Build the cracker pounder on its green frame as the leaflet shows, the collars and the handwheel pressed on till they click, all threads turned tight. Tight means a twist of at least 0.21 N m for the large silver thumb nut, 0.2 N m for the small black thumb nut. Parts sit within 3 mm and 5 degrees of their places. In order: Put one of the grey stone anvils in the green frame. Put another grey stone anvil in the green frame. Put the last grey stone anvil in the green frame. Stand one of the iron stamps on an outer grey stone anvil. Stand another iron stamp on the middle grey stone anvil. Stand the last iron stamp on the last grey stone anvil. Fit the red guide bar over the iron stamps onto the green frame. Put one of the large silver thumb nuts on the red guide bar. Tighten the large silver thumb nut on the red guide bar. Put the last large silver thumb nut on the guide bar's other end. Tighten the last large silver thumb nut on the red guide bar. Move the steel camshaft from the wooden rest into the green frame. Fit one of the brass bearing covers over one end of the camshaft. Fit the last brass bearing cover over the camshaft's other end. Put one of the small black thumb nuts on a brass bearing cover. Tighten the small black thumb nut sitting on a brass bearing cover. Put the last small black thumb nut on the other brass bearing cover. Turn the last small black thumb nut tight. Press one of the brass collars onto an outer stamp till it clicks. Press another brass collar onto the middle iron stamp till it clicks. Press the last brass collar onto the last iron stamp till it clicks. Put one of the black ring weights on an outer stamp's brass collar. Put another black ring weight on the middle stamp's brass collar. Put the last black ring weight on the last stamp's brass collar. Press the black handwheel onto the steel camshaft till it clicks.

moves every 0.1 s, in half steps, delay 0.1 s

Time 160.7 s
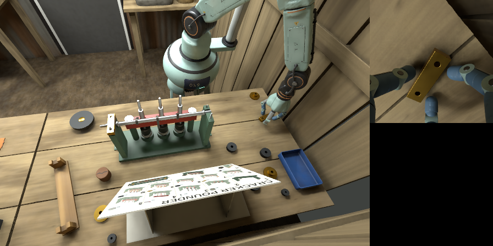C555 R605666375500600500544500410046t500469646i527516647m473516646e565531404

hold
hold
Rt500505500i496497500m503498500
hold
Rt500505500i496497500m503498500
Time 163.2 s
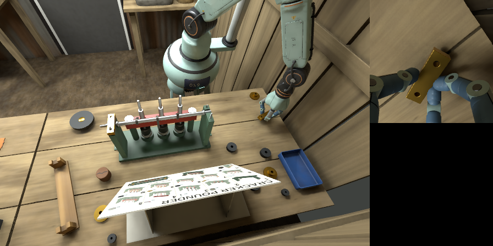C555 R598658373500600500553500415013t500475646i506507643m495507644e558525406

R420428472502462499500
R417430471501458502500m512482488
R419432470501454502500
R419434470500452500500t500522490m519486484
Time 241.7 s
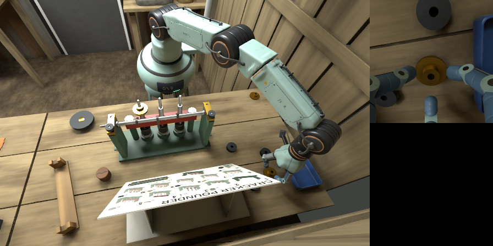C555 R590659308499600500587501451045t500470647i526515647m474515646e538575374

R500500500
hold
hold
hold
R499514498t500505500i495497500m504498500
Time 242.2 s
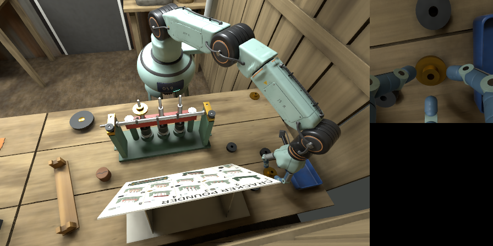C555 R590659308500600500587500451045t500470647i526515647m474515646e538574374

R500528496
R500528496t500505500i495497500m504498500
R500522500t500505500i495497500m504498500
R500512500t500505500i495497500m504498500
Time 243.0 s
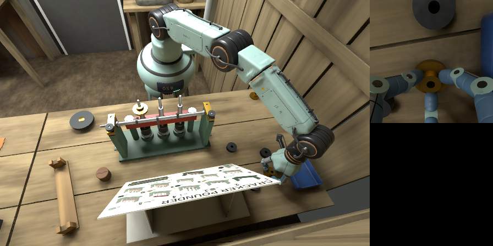C555 R590664308500600500587500451024t500480647i516510647m482511646e538578374

Rt500500499m504498500
Rt500502499i497498499m501500500
R498498501t500511496i485491493m510494494
R493482503t500518492i477486487m518489489
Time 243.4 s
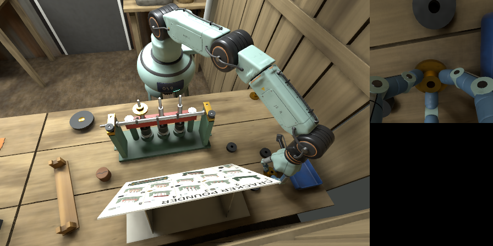C555 R590665308500600500587500451022t500480647i516509647m484509647e538578374

R483458506t500519491i476486485m521488487
R465426510t500520489i475485483m523487485
R443406516t500522488i474483481m525485483
R423402519t500523487i473482480m526485481
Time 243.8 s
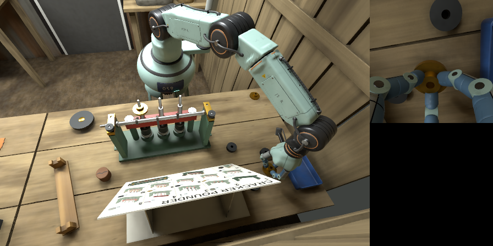C555 R582651310500600500587500451018t500482646i513509646m486509646e532560376

R408408520
R395414521
R390422521
R389426522
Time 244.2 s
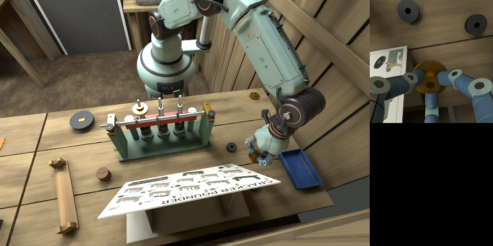C555 R564634314501600499587499451018t500482646i513509646m486509645e522541381

R385428524
R385432528
R388436534
R386440539i473482480m525484482
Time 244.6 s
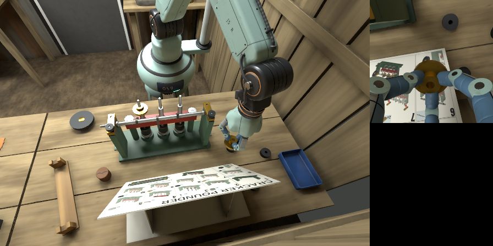C555 R536618321501600499587499451018t500482646i513509646m486509645e503520394

R386446545
R386452554
R384456560
R386460563
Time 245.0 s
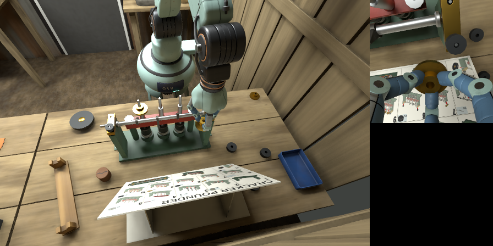C555 R511607332501600499587499451018t500482646i513509646m486509645e491509410

R389464564
R392468563
R401474558
R424486545
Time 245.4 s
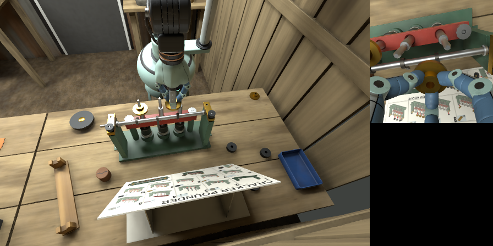C555 R488601346501600500587499451018t500482646i513509646m486509645e486503426

R449498529
R475502512i474481480m524484482
hold
hold
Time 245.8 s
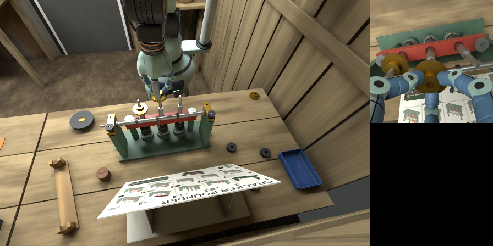C555 R481601350500600500587500451018t500482646i514508646m486509645e485503429

hold
hold
R500500500503500501500
R501502502505500502500
R503506501505500502500
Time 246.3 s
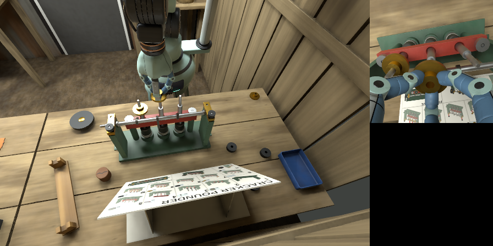C555 R481601350500600501587501451018t500482646i514508646m486509645e485503429

R503506501
R500508500
R498510501
R500510500
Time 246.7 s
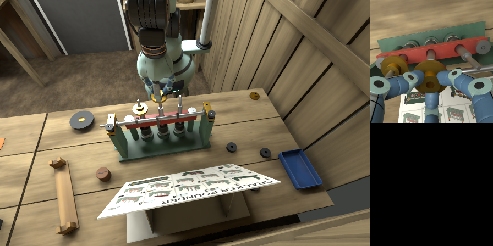C555 R482602350499600503587503451018t500482646i514508646m486509645e485503427

R500508500
R500508500
R500510500
R500510500
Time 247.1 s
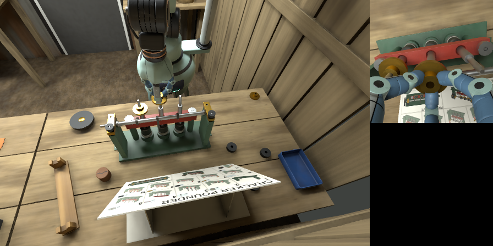C555 R482604350499600503587503451018t500482646i514508646m486509645e485503426

R500510500
R500510500i474481480m523483482
R500510500
R500510500
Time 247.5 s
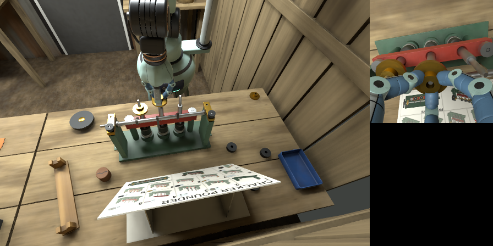C555 R482607350499600503587503451018t500482646i514508646m486508645e485504425

R500508500
R500508500
R500510500
R500510500
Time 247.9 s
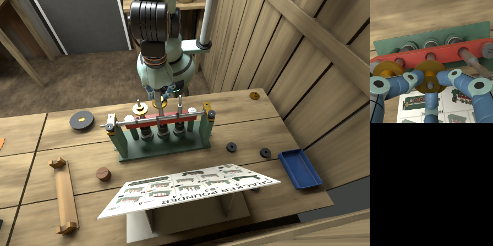C555 R482610350499600503587503451018t500482646i514508646m486508645e485504423

R500510500
R501510502
R501508502
R498508501
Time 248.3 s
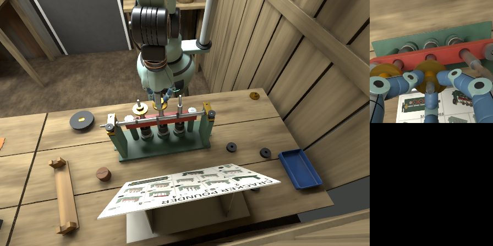C555 R482612350499600503587503451018t500482646i514508646m486508645e485504422

R498510501
R500510500
R500510500
R500510500
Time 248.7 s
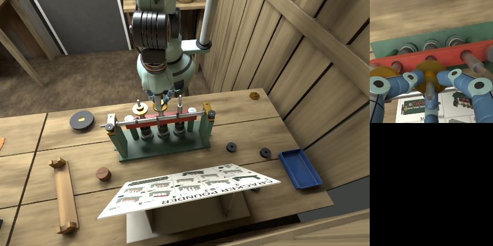C555 R482614350499600503587503451018t500482646i514508646m486508645e485504421

R500510500
R500512500
R500516500
R500520500i475480481m523484483
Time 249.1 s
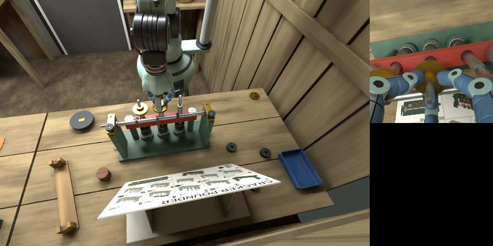C555 R482615350499600503587502451018t500482646i513508646m486508645e485505421

R500524500i472484480m525485482
R500526500
R500500500
hold
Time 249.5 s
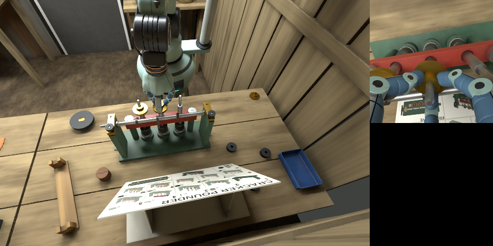C555 R482615350499600503587503451017t500482646i513508645m486508645e485505420

hold
hold
hold
hold
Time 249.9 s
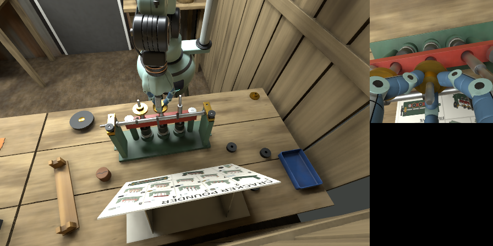C555 R482615350499600503587502452018t500481646i513509646m486508645e485505421

Rt500513494i484490491m515491492
R498500501t500501499i498499499m502499499
R498498501t500498500i501501500m499501500
R500494500t500496500i503502500m497502500
R503478501t500491500i509505500m492504500
R506456504t500490500i513506499m489506500
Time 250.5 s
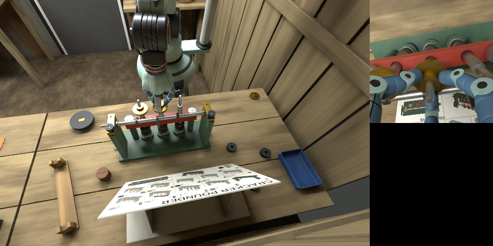C555 R482613350499600503587502451028t500476646i517511646m482511646e485504422

R519428511t500494500i509504500m492504501
R535410521
R566428537502498499500
R594464548502494499500
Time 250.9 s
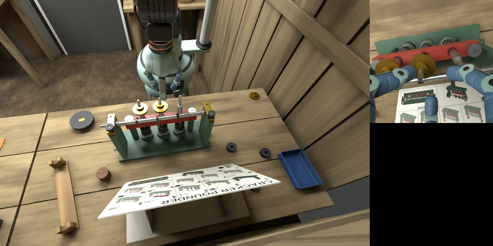C555 R490597355499600503588502452044t500470646i526515646m474515646e485502434

R606508551502494499500
R606540551502494499500
R606558551501492497500
R604562550501490497500
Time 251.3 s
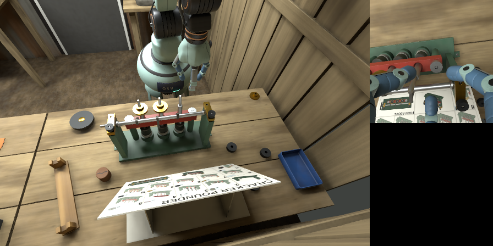C555 R510601364498600503590503456044t500470646i526515646m474515646e484501437

R604562550499490498500
R605562552499490498500
R604562555500488496500
R601562554500488496500
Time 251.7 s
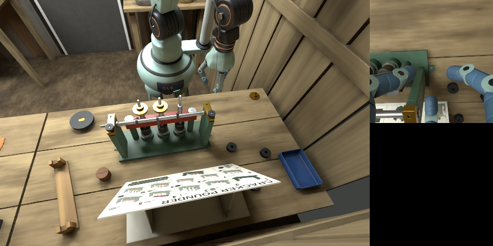C555 R533614375498600502593503463044t500470646i526515646m474515646e487502430

R602562555501488497500
R600562556501488497500
R601562558500488496500
R600564561498490496500
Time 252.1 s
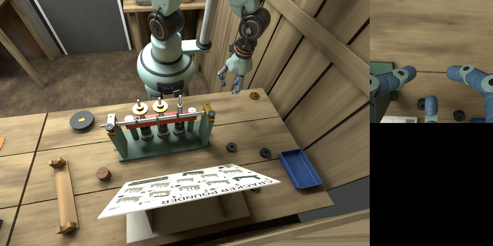C555 R558629389499600501596502472044t500470646i526515646m474515646e503507420

R598564562499490498500
R599564563501490497500
R598562562501490497500
R598564562501490497500
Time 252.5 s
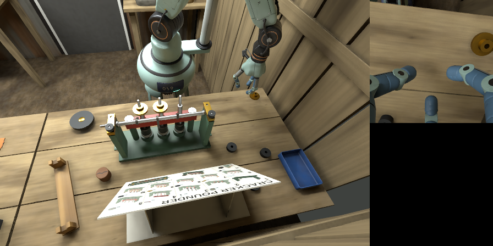C555 R579643402499600500598501479044t500470646i526515646m474515646e523515418

R590566559501492497500
R580566551498494496500
R557556535499496498500
R535544521501496497500
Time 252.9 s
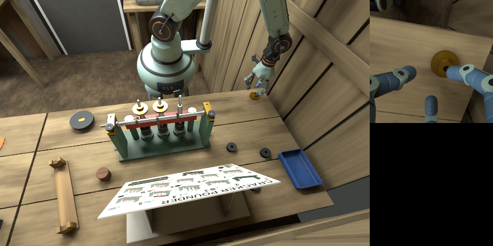C555 R596656413499600500599501484044t500470646i526515646m474515646e541526420

R516526510
hold
hold
hold
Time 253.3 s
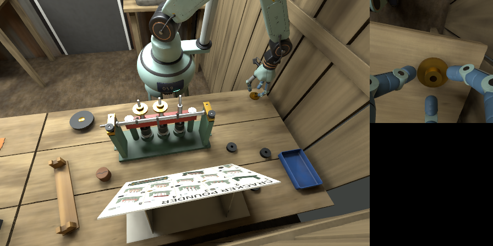C555 R598659414500600500599500485044t500470646i526515646m474515646e543528420

R505514497t500504500i497498500m504498500
R508526494500502500500
R506528495t500504500i496498500m504498500
R504522498t500504500i496498500m504498500
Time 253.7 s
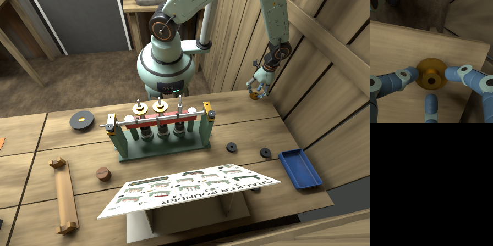C555 R599663413500600500599500484037t500474646i523514646m478513647e546531419

Rt500504500i497498500m504498500
Rt500504500i497498500m504497500
R500502500t500504500i497498500m504498500
Rt500504500i496498500m504498500
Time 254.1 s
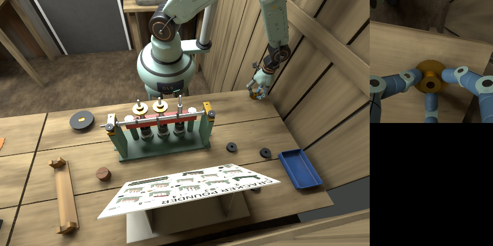C555 R599665413500600500599500484027t500479646i519511646m483510646e547532419

Rt500504500i496498500m504498500
Rt500499500i496498500m501499500
Ri496498500m499500500
R500500500t500509496i491494495m510494495
R488486494t500518492i481489488m521488488
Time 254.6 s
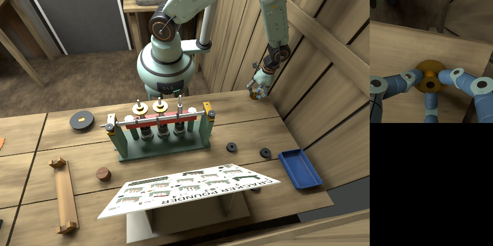C555 R599665413500600500599500484021t500480646i516509646m484509646e547532419

R474466488t500521490i477487484m525486484
R450446475500502500500t500521489i475486483m526485482
R427436459500504500500t500522488i474486482m527484480
R411432449500504500500
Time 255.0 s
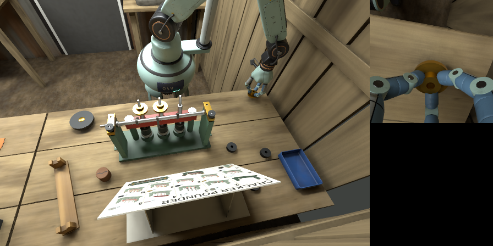C555 R591656409500600500599500483018t500482646i515508645m485509646e540526418

R405432446500504500500
R403432445501506502500
R402434443499506503500
R402436443499506503500
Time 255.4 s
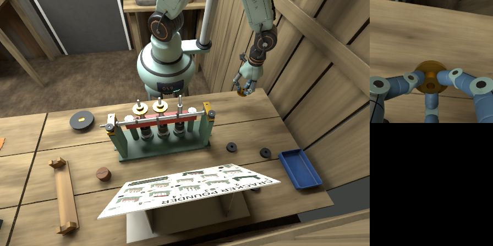C555 R568640395501600500598499479018t500483646i515508645m485509646e514511417

R402436443499506503500
R404436442501506502500
R401434441501506502500
R401434441499506503500i474488482
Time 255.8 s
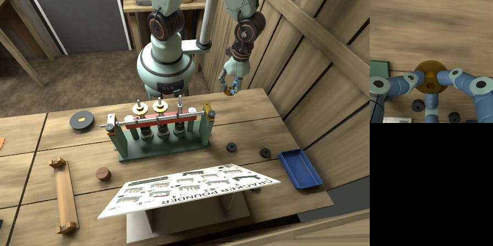C555 R546626383501600501597499475018t500483646i515508645m485509646e495505424

R402436443499506503500
R404436442499506503500
R403436440499506503500
R402436438499506503500
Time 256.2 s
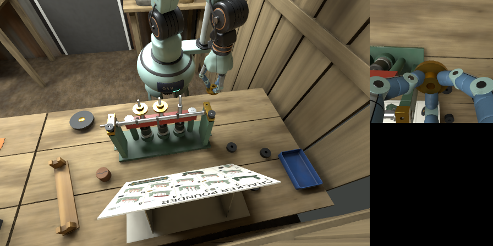C555 R525612370501600500595499470018t500483646i514508645m485509646e486502432

R402438438
R403444440499504503500
R411458443i474488483m528483479
R433482457
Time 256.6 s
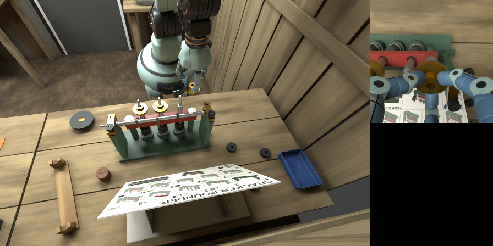C555 R507601359501600500595499468018t500483646i514508645m485509646e485502435

R455502471
R479506484
hold
hold
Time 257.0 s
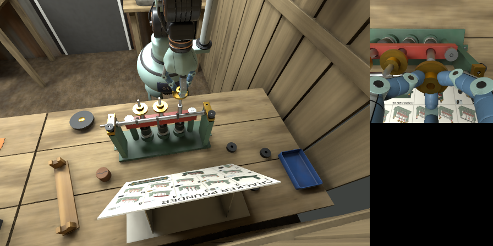C555 R498601353500600500595500468018t500483646i514509645m485509646e486502432

hold
R500500500
R500502500497502504500
R503502501494502505500
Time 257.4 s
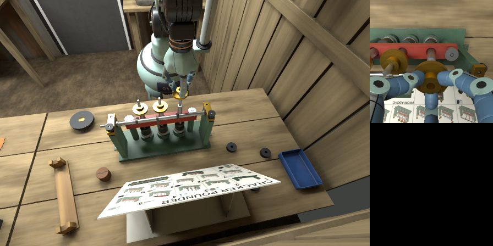C555 R498601353500600500595500467018t500483646i514509645m485509646e486502432

R503502501495500504500i474489483
R501504502
R500508500
R500510500
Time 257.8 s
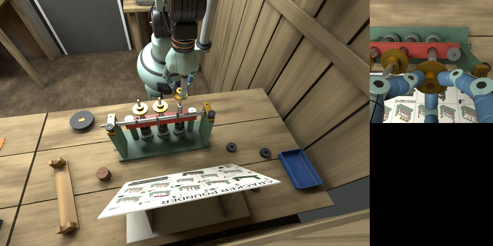C555 R499602354497600497594502467018t500483646i514509645m485509646e486502433

R500510500
R500510500
R500510500
R500508500
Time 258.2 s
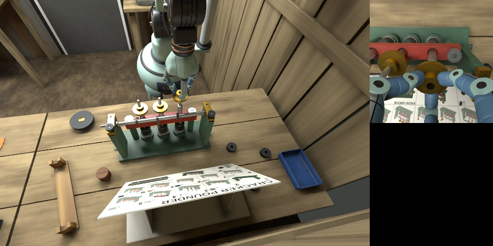C555 R499605353497600497594502467018t500483646i514509645m485509646e486502432

R500510500
R500510500i474489484m529484479
R500510500
R500510500
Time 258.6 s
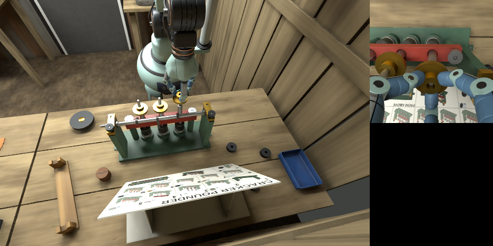C555 R499607353497600497594502467018t500483646i514509645m485509646e486502430

R500508500
R500508500
R500510500
R500510500
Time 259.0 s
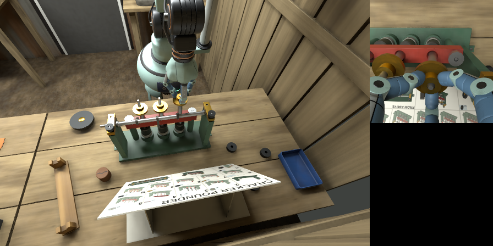C555 R499609353497600497594502467018t500483646i514510645m485509646e486503429

R501510502
R501510502
R500508500
R500508500
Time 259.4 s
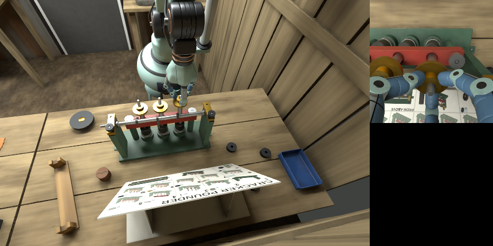C555 R499612354497600497594502467018t500483646i514510645m485509646e486503428

R500510500
R500510500
R500510500
R500510500
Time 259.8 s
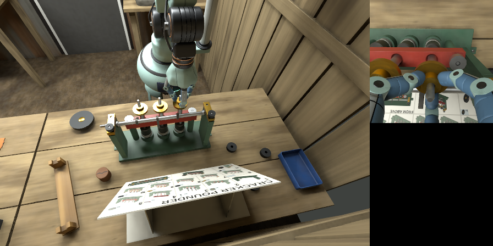C555 R499614353497600497594502467018t500483646i514510645m485509646e487503427

R500510500
R500508500
R498512501
R498516501
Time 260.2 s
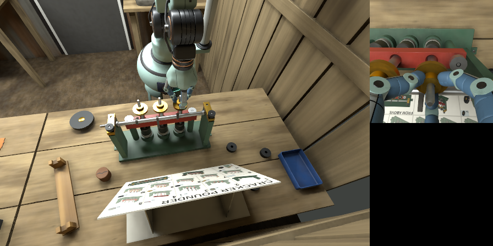C555 R499615353497600497594501467018t500483645i514510645m485509646e487503426

R500520500i475489485m529484479
R501524502i475484483m527483481
R500528500
R500500500
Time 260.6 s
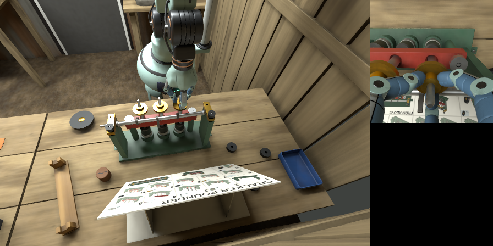C555 R499615353497600497594501467018t500483645i514509645m485509646e487503426

hold
hold
hold
hold
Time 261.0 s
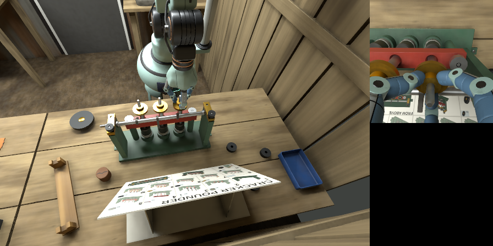C555 R499615353497600497594502467018t500483645i514508645m485509646e487503426

hold
Rt500511495i486492493m515491492
R498500501t500501500i499500500m501500500
R498498501t500498500i502501500m498501500
R500496500t500496500i503502500m497502500
R500480500t500489500i509505500m491505500
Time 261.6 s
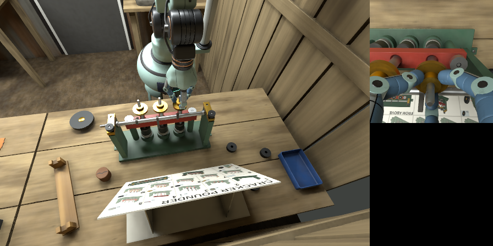C555 R499615353497600497594502467023t500480646i516509646m483510647e487503426

R504458500t500481500i518510500m482510500
R515432495t500485500i515509501m486508500
R534418488t500492500i509505501
R569440478m497501500
